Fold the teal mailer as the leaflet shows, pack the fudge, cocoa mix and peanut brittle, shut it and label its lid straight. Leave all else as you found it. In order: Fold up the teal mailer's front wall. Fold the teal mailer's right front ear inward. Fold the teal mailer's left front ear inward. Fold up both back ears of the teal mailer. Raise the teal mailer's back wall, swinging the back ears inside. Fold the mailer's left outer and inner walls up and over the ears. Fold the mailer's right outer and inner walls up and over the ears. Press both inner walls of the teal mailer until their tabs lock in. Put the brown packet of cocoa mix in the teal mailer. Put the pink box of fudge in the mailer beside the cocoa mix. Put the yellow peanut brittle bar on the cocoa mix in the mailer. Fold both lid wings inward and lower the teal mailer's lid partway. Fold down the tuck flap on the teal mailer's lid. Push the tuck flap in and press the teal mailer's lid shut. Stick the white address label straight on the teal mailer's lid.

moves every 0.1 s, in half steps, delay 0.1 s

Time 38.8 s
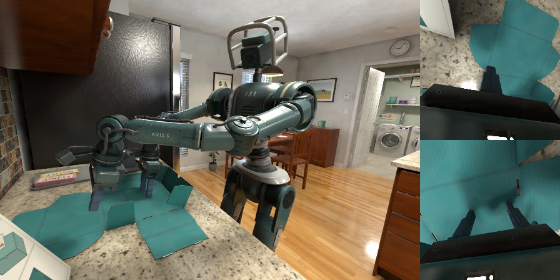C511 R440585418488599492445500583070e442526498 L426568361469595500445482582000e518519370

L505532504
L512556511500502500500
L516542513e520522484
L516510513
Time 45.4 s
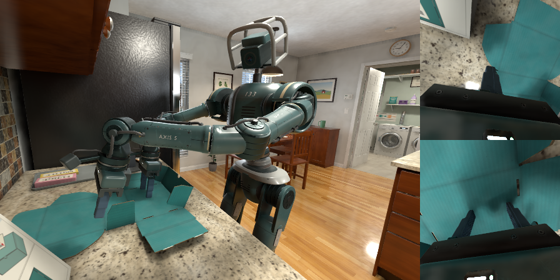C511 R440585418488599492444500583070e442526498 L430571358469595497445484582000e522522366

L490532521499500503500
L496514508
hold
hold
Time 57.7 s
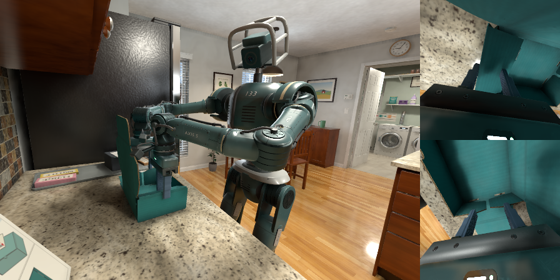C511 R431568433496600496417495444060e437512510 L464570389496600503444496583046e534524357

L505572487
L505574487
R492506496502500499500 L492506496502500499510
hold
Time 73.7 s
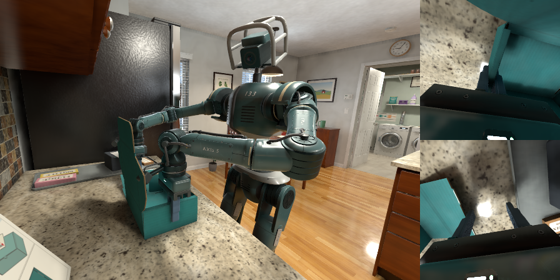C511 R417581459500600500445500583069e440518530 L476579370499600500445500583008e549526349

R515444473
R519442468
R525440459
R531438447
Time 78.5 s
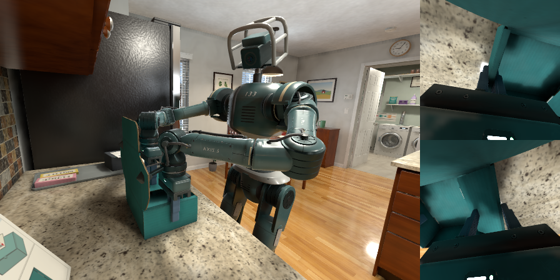C511 R447571412501600497444503583050e443519489 L476579370499600500445500583008e549526349

hold
R498536501507500503500
hold
hold
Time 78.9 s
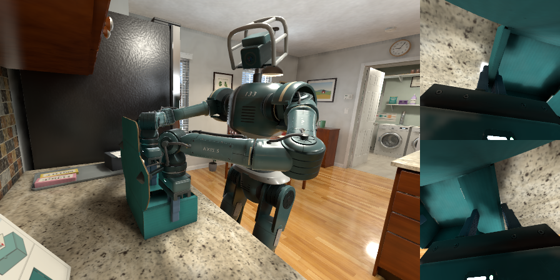C511 R447572412501600497444503583051e443519489 L476579370499600500445500583008e549526349

hold
hold
hold
hold
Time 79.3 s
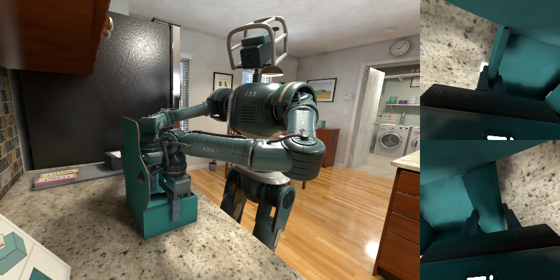C511 R447576412500600499444501583051e444521488 L476579370499600500445500583008e549526349

R499500498501500502497
R497494499499500498509
R498478497490500492500
R498468497481500486500
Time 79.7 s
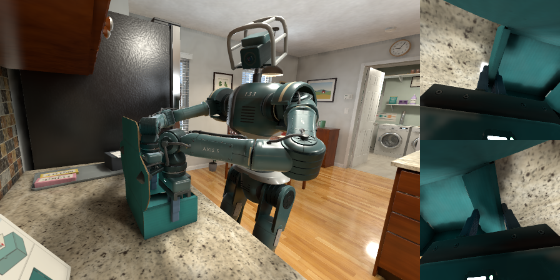C511 R447574413501600498444502583050e443520490 L476579370499600500445500583008e549526349

R499472498476500483500e487500548
R500480500472500480500
R498484501469500480500
R497490499474500484500
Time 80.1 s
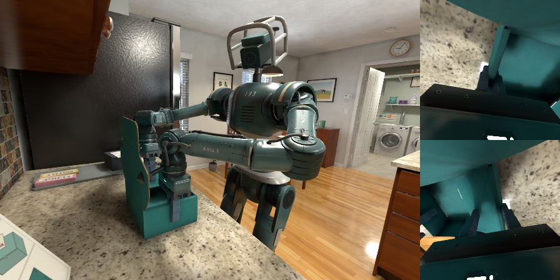C511 R447568413514597479446526580050e441522501 L476579370499600500445500583008e549526349

R496496498487500492500
hold
hold
hold
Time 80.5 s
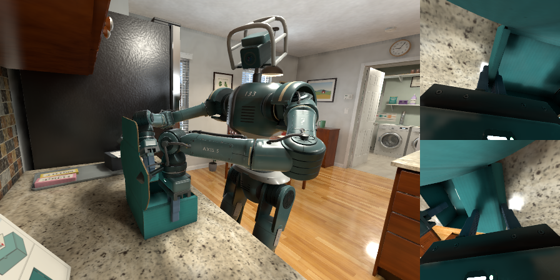C511 R447567413519593470448536578050e441524504 L476579370499600500445500583008e549526349

hold
R499504498
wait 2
R499516496515500507500
R499526496526500516500
R501530494531500520500
R501530497530500518500
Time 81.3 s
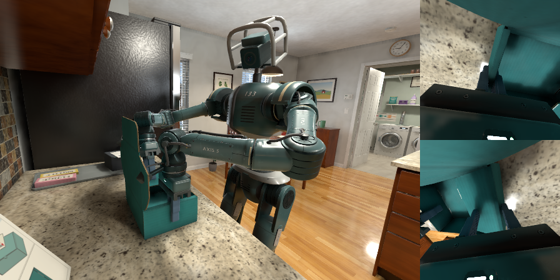C511 R447570413512598482446522581050e441522496 L476579370499600500445500583008e549526349

R499520498517500510500
R498508497505500504500
hold
R499502498
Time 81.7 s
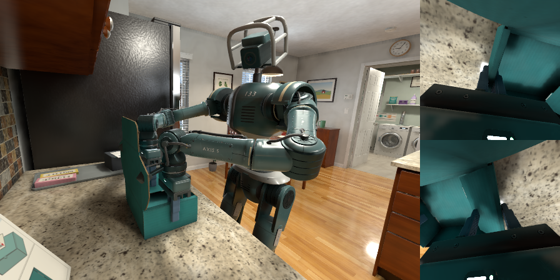C511 R447573413505600493445509583050e442521492 L476579370499600500445500583008e549526349

R499504498501500502500
R499512498508500504500
R499518498514500510500
R498516497512500506500
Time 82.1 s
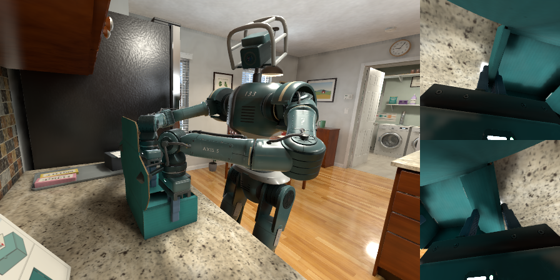C511 R447575413502600497445504583050e443521489 L476579370499600500445500583008e549526349

hold
hold
hold
R498506501500500500490
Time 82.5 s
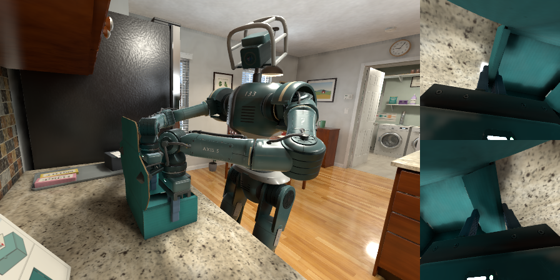C511 R447576413500600500445500583050e444521488 L476579370499600500445500583008e549526349

R495510503500500500490
R493512505500500500478
R493512505
R498510501
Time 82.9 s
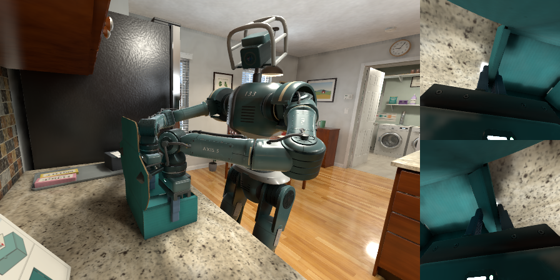C511 R446577414500600500445500583029e443521489 L476579370499600500445500583008e549526349

hold
hold
hold
R498508501500500500490
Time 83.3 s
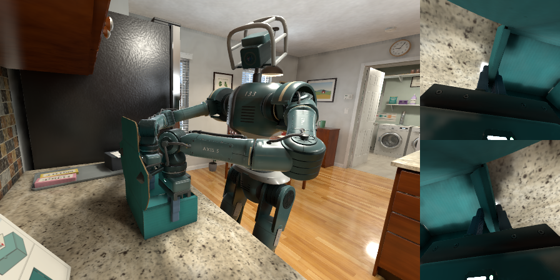C511 R446577414500600500445500583028e443521490 L476579370499600500445500583008e549526349

R495512506500500500490
R495510506499498498490
R495510506502498499490
R495512506502500499490
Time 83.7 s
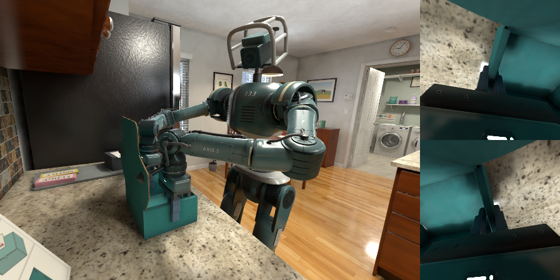C511 R445578415500600498444501583018e443522492 L476579370499600500445500583008e549526349

R495516506504500499491
R496522505506500501492
R496528505506500501492
R496530505506500501492
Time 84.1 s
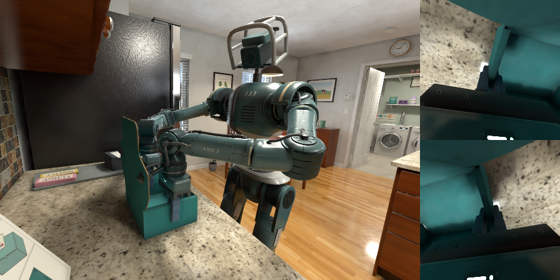C511 R445578416501600498444502583015e443522492 L476579370499600500445500583008e549526349

hold
hold
R497516502
R498506501e499492496
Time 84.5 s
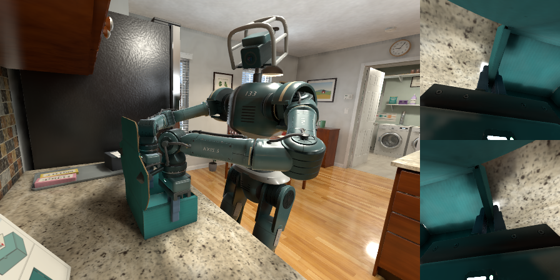C511 R445578416501600498444502583015e443522492 L476579370499600500445500583008e549526349

R500502500
R500498500503500501493
R502498496503500501495
R502498496501498502495
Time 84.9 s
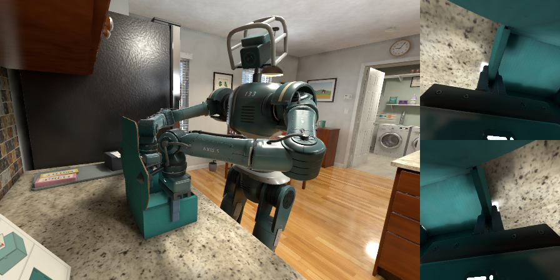C511 R444578416500600500445500583009e442521492 L476579370499600500445500583008e549526349

hold
R502500496499500498500
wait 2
R502506496
R501512497
R501516497
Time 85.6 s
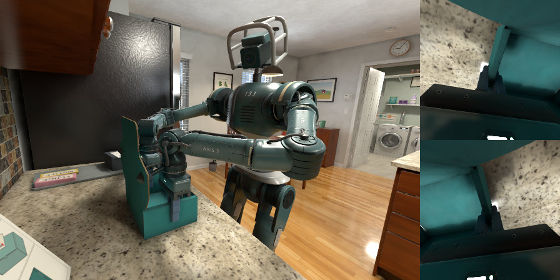C511 R444578416500600500445500583009e442521492 L476579370499600500445500583008e549526349

R501522497
hold
hold
R501518497500500500540 L502516496498498497528
R502514499500500500540 L502508496
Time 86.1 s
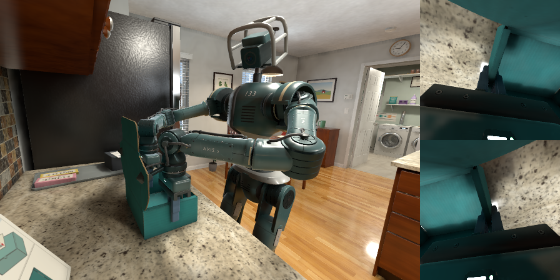C511 R444578416500600500445500583009e442521492 L476579370499600500445500583008e549526349

R499500498499500498540 L499496496
R498488501497500499540 L501488502
R498492501498500501536 L501492502
R500500500
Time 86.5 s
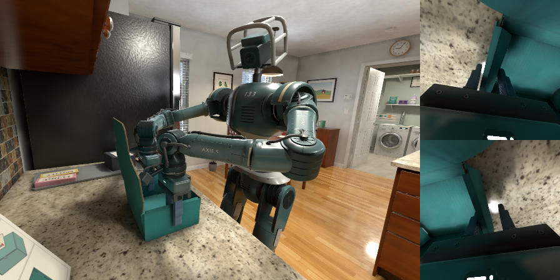C511 R444578416500600500445500583045e442521492 L476579370500600499444501583036e549525349

L499502498500498500497
hold
L498500501500500500500
hold
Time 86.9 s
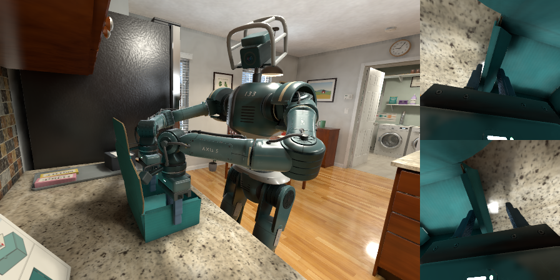C511 R444578416500600500445500583068e442521492 L476579370501600499444501583033e549525349

hold
hold
L501502502500500500503
R500500500
R501498502
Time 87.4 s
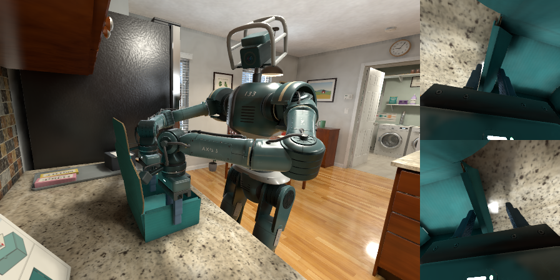C511 R444578416500600500445500583068e442521492 L476579370500600499444501583037e548525349

hold
R501500502
hold
hold
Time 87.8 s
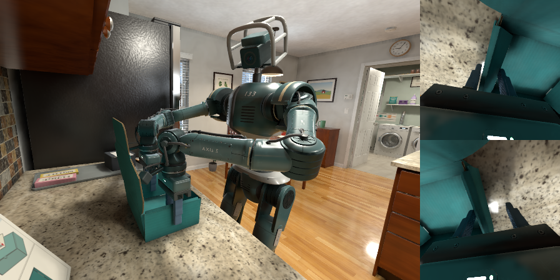C511 R445578417500600499445501583068e442521492 L476579370500600499444501583037e549525349

hold
hold
R499504498494500512460 L499500496492500510485
R498508497486500522460 L497498492484502523500
R495506496484500526460 L494498492481502525500
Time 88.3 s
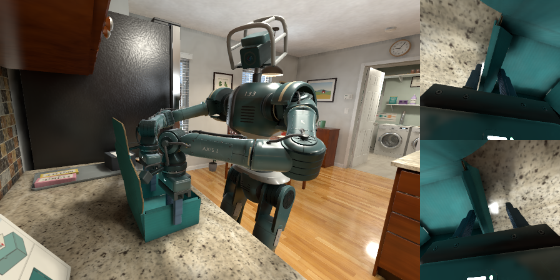C511 R444579416494600496445500583062e442522495 L476579369495600495444501583029e552526348

R492504496484500526465 L492502496481500525500
R492506496483500524500 L494508495483500524500
R493510497484502523500e497502517 L495510493486502522500
R496516498490500517500 L495514496490502517500
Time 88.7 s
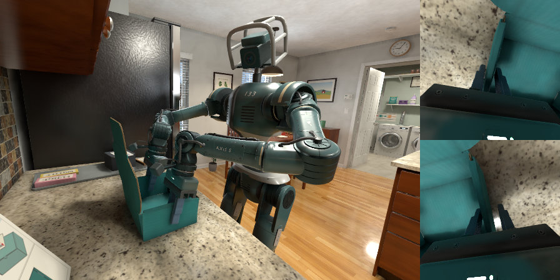C511 R443580415475595483445501583026e441522499 L475579368476595482444501583022e557527347

R496516501494500509500 L498516497492500510500
R497512502
R498506501 L500504500
hold
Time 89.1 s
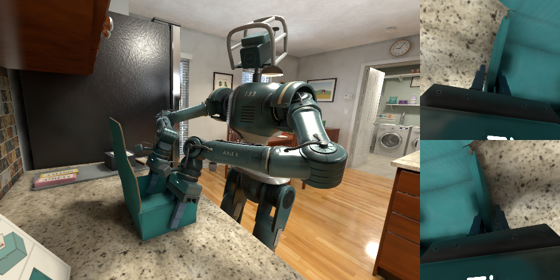C511 R443582415469593479445501583023e441523500 L474581368469593478444501583022e559528347

hold
hold
R500500500501500502500
L500500500
L502498499
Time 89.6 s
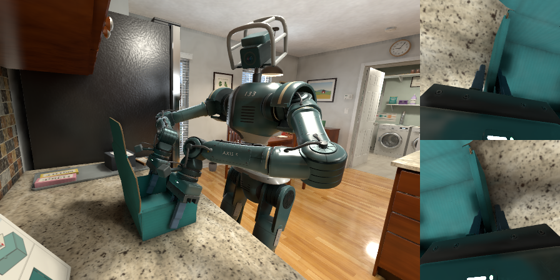C511 R443582415469593479445500583023e441523499 L474581368469593478444501583022e559529347

hold
hold
hold
R498502501500500500478 L500500500500500500478
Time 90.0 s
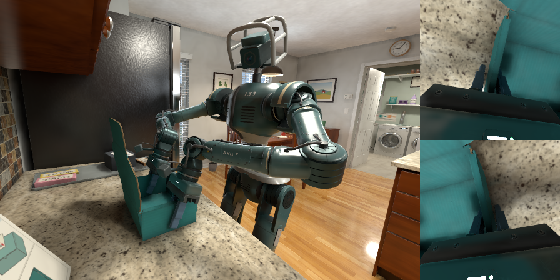C511 R443582415469593479445500583023e441523499 L474581368470593478444501583022e559528347

hold
hold
R498500501
hold
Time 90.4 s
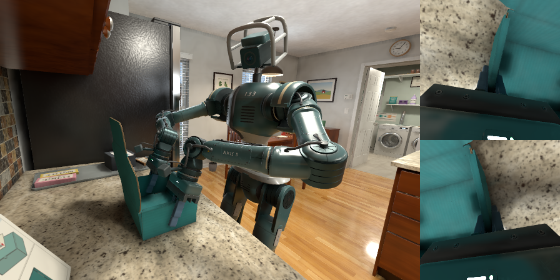C511 R443582415469593479445501583009e441524499 L474581368469593479445500583008e559528347

hold
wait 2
R498498501500500500508 L502502496497498499508
L502504496
R498502501 L502508496
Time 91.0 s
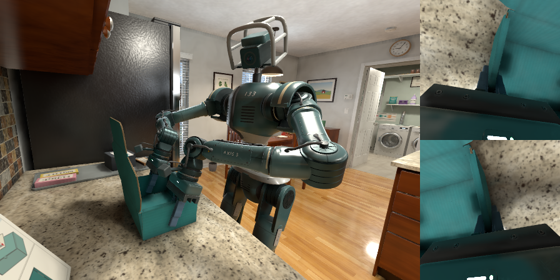C511 R443582415469593479444500583009e441524499 L474581368469593479445500583008e559529347

R498508501 L502512496
R498516501 L502518496
R499524503 L502524496
R499530503 L502530496498500497500
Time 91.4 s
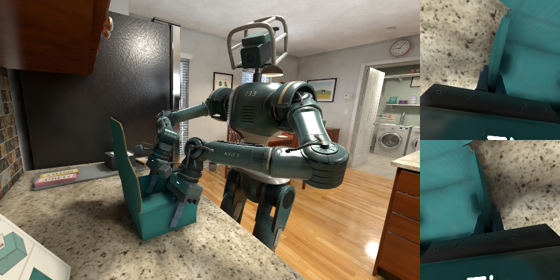C511 R443583415468592479444500583009e442524499 L474582368467592479445500583009e560529347

R499530503 L502532496
R498528501 L503530498
hold
hold
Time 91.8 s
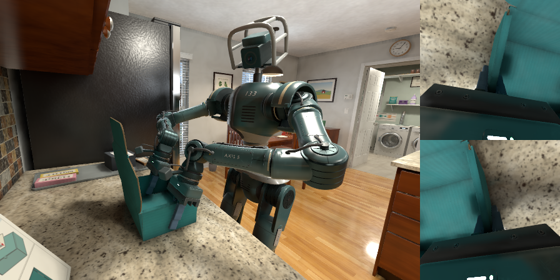C511 R443584415468593479444500583009e442525499 L474583368468592479445500583009e560530347

hold
hold
hold
R498530501502500499509 L502528496499500496509
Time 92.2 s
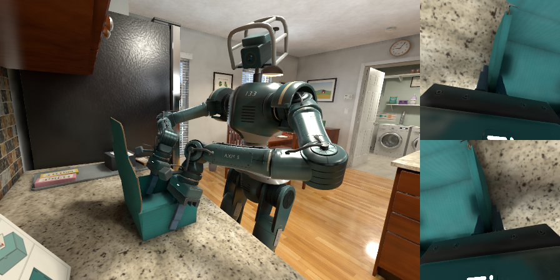C511 R443584415469593479445500583009e442525499 L474583368468592479445500583009e560530347

R498532501 L502532496
R498536501 L502534496
R497536499 L502536496
R496536501
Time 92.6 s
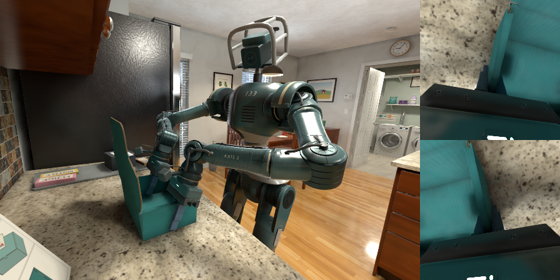C511 R443584415470593480445500583010e442525499 L474584368469593480445500583009e559530348

hold
hold
R496534501
hold
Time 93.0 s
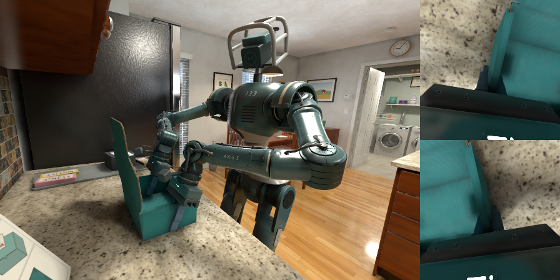C511 R443584415470593480445500583010e442525498 L474584368469593480444500583009e559530348

hold
hold
R496536501 L501536494
R496540501 L501540494
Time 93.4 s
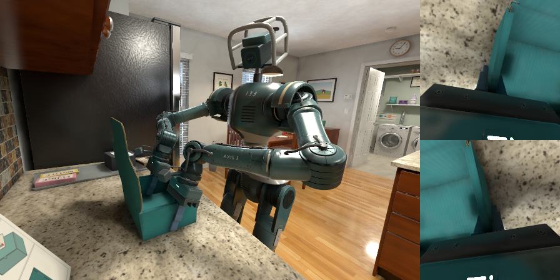C511 R443585415470593480445500583010e442525498 L474584368470593480444500583009e559530348

R496544501 L501542494
R496546501 L501546494496500501500
hold
hold
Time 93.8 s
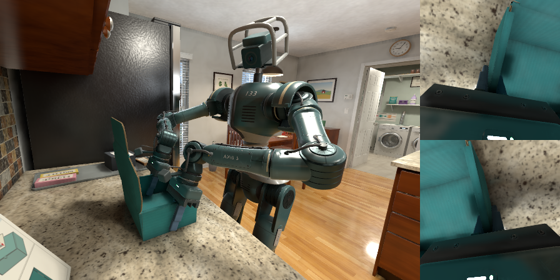C511 R443585415470593480445500583010e442525498 L474584368470593480444500583009e559530348

hold
hold
R494544499
hold
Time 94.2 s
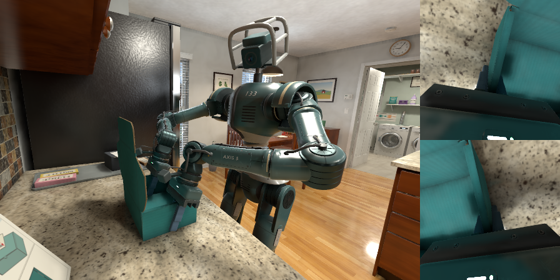C511 R443585415471594481444500583010e442525498 L474585368470593480444500583009e559530348

R494544499496502505507 L500544493494500502507
hold
R494546499 L500546493
R494548499 L500548493
R494550499 L500550493
L500552493
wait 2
R494548499497500507525 L500550493494500502525
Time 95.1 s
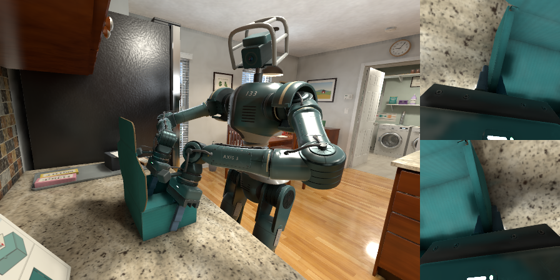C511 R443585415471594480445501583010e442525498 L475585368470593480444500583009e559530348

R494546499 L500548493
R493540500 L500542493
R493534500 L498534494495500503500e506504501
R493520500 L498522494
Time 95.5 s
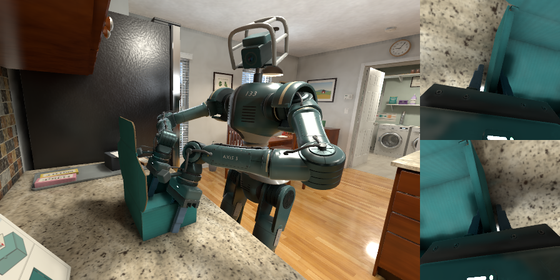C511 R443585415471594480444501583035e442525498 L475585368471594480445501583034e559530348

R493508500 L498508494
R494494499 L499496496
R494484499 L498486497
R496486498 L497486499
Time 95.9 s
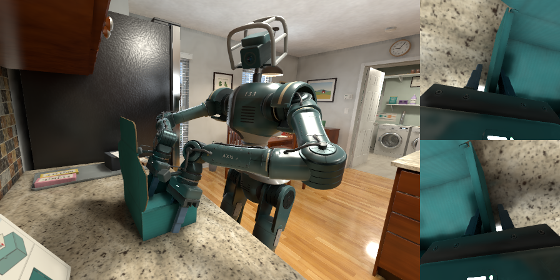C511 R443584415470593481445500583035e442525499 L475584368471593479444501583034e559529347

R500494500
hold
hold
hold
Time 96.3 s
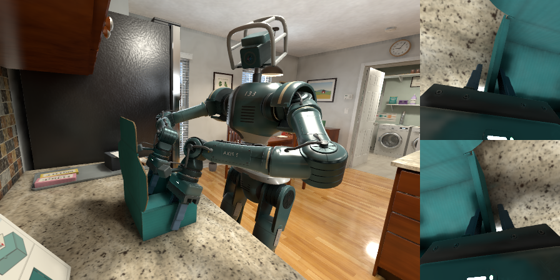C511 R443582415469593479445500583035e441524499 L474582368469593478444501583034e559528347

L500502500
hold
R500504500
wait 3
R508462504506500491536e492472496 L511466505504498492500
